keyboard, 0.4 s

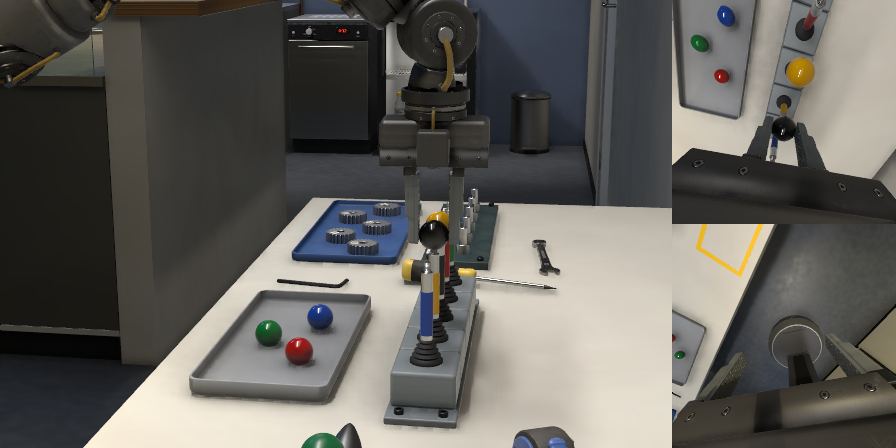R -401 184 951, 0 100 0, -82 0 -57, 110. L 100 290 1145, 0 100 0, 99 0 -14, 31. Camera 456, 0 24 97, 100 1 0

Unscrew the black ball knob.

L> f1 q48 x31
